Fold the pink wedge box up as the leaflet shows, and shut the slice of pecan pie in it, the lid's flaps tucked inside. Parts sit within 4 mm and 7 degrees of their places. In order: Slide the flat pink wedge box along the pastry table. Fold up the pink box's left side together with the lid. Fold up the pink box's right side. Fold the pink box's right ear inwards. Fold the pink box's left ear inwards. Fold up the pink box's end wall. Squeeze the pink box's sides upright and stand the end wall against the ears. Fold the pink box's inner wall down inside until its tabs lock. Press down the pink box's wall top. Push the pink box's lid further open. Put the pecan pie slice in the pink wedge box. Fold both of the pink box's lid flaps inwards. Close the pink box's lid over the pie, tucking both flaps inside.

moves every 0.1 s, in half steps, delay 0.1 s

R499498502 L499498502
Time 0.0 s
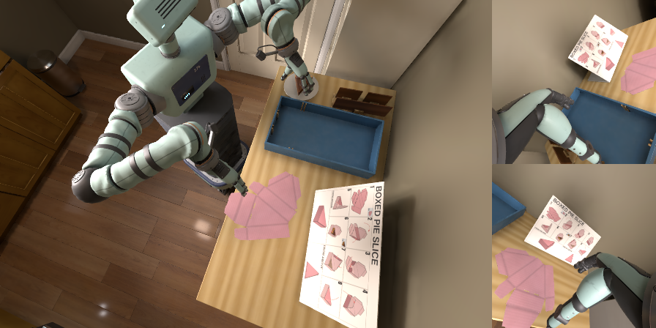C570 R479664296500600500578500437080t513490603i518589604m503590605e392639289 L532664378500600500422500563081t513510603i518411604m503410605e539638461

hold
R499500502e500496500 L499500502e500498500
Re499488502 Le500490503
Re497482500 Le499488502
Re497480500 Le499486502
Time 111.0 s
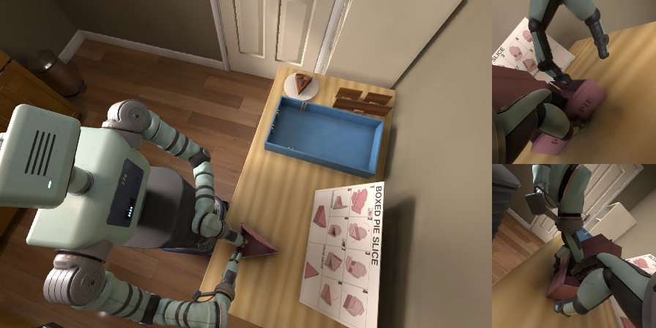C570 R473725237502597524542478588051t513507605i518571605m503571605e403723200 L478739256506600497407507537001t514465602i518452604m504452602e439718336

hold
hold
R496510502500502500500 Lt500489495i499508497m500504498
R495522504500504500500 Lt500492497i499506498m500503498
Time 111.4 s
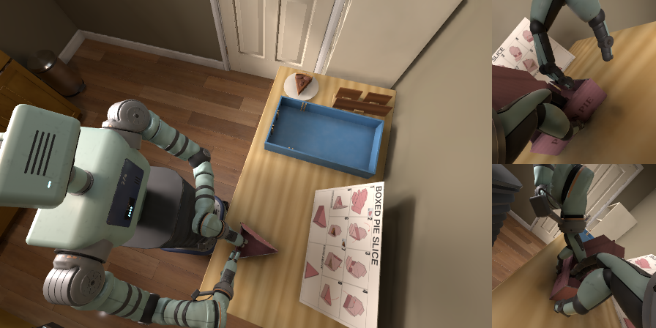C570 R473727238502597524543478588051t513507605i518571605m503571605e401724201 L478739256506600497407507537001t513465602i518452604m504452602e439717336

R498524503500504500500 Lt500494498i499505499m500503499
R499520502 Lt500495499i499504499m500502499
R499518502 Lt500496499
R499516502i500494501 Lt500497499
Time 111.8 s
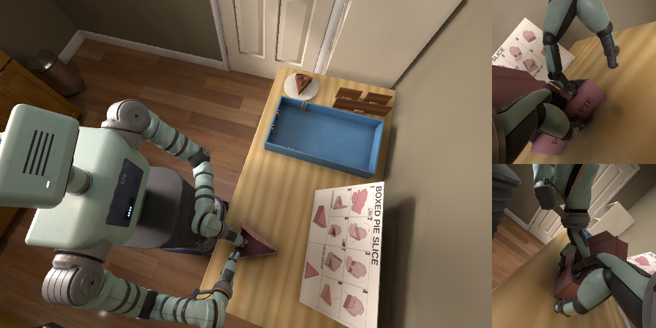C570 R472729238503597526544476586054t513507605i518577605m503571605e399725203 L477739256507600497407507537002t513466603i517451604m504451603e439717336

Ri500491501 Lt500498499i500504498m500502499
Ri500489501 Lt500496499i500505498m500503499
Ri500487501 Lt500496499
Ri500486501 Li500504499
Ri500484500
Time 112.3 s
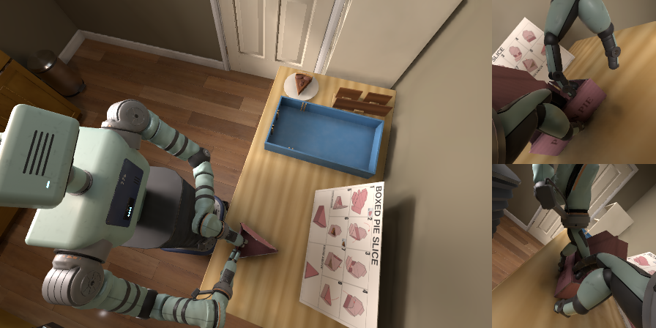C570 R472730238503596527544475586055t513507605i518579605m503571605e399725204 L478739256507600497407507537003t513467603i517451604m504452603e439717336

Ri499483500 Lt500498500i500502500m500501500
Ri499482500 Lt500501500i500500499m500499500
Ri499481500 Li500499500
Ri499480499 Lt500502500i500498500m500498500
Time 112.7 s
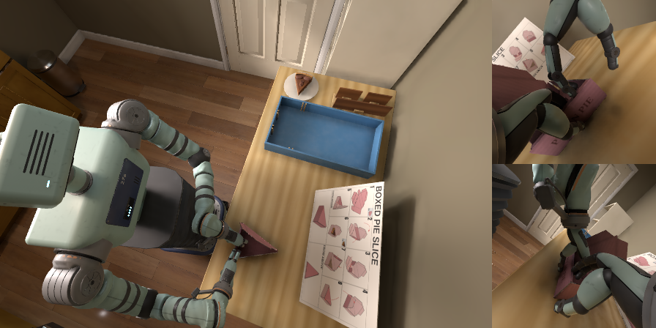C570 R473730238503596527544474586054t513507605i518577605m503571605e399725204 L478739256507600497407507537004t513467603i517451604m504451603e439717336

Ri499479499 Lt500502500i500498500m500498500
Ri499479499 Lt500503500i500497500m500496500
Ri499478499 Lt500509500i500494500m500494501
Lt500509501i500495501m500494502
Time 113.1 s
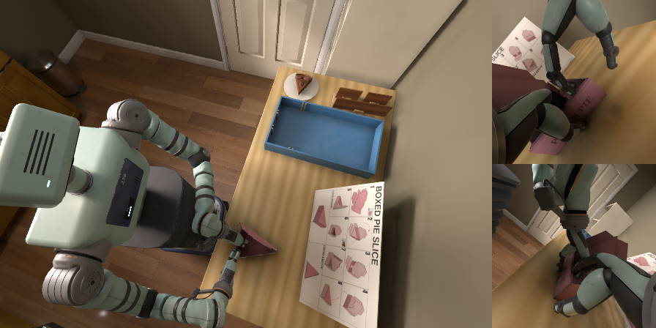C570 R473729238503596527544474586054t513507605i518576605m503571605e399725204 L478740256506600497407507537009t513469603i518448604m504449603e439717336

Ri499477498 Lt500508501i500496501m500495502
Ri499477498 Li500497501
Ri499476498
Lm500499500
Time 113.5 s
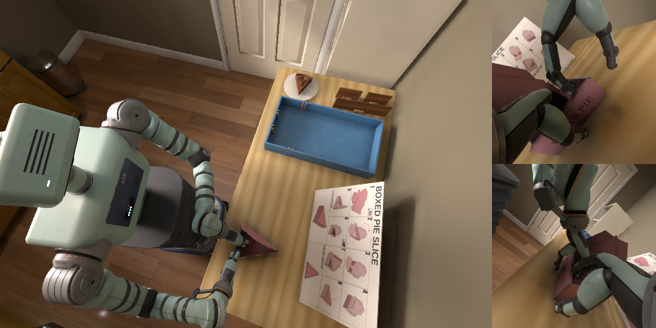C570 R473729239503596527544474586053t513507605i518575605m503571605e399725204 L478739256506600497407507537024t513479604i518442605m504442605e439717336

Ri498475498 Lt500501500
Ri498475497
Ri499474497
hold
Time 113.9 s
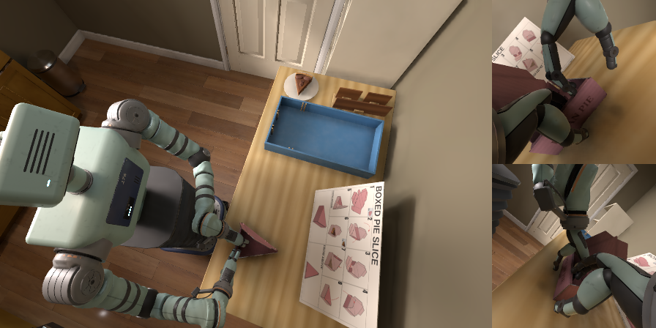C570 R473729239503596527544474586053t513507605i517574605m503571605e399725204 L478739256506600497407507537026t513480604i518441605m504442605e439717336

Ri499473496 L500498497
hold
L500498497
Ri499473496
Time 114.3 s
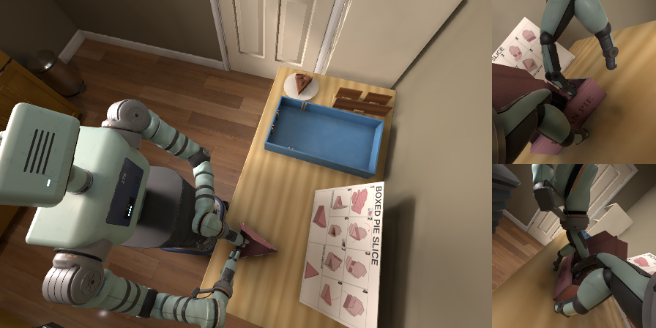C570 R473729239503596527544474586053t513507605i518573605m503571605e399725204 L478739256506600497407507537026t513480604i518441605m504442605e439717336

hold
Ri499472495
L500492497
L497472498501494496500
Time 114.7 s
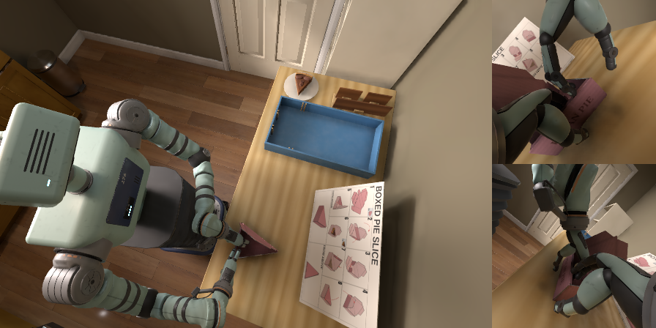C570 R473729239503596527544474586052t513507605i518573605m503571605e399725204 L478739256506600497407507537026t513480604i518441605m504442605e439717336

Ri499471495 L497454498503488492500e494500475
L495446496504488491500e503492472
L501446496506488492500e513484472
L514448495514490495500e520472463
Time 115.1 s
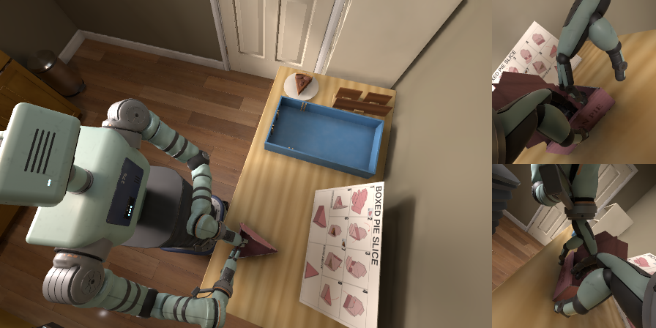C570 R473729239503596527544474586052t513507605i518572605m503571605e399725204 L477731256511599499405511531026t513480604i518441605m504442605e438717332

L525454494524494498500e526462455
L534462495529496502500e532456457
Ri499471494 L538468499526496502500e535454466
L536476512516498502500e537464498
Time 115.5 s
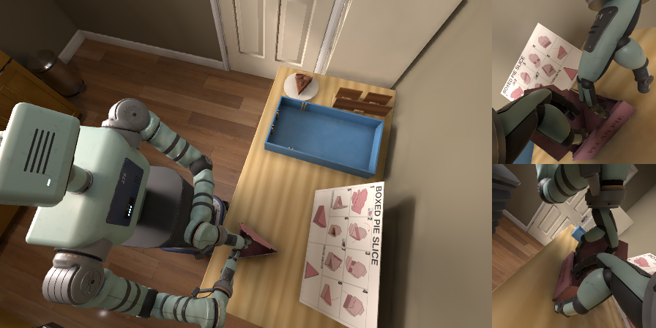C570 R473729239503596527544474586052t513507605i518572605m503571605e399725204 L482722256512598515404508527026t513480604i518441605m504442605e444709323

L535484526e536476525
L534488535499500502500e530488537
L530490533496500502500
Ri499473495 L517494518497500500500m499499501
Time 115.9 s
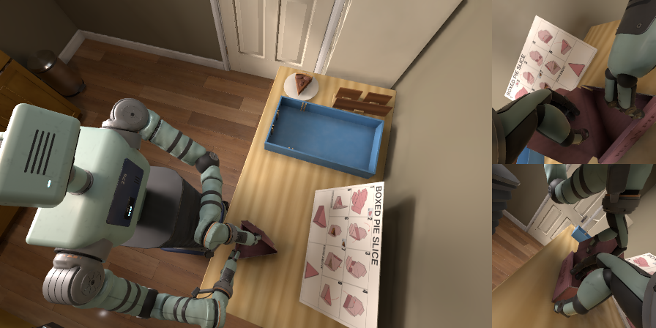C570 R473729239504596527544474586051t513507605i518570605m503571605e399725204 L490718261511597521404505527026t513480604i518441605m504442605e451703326

Lm499498501
L500498500
Lm499498501
R498516493 L495498496497500500500
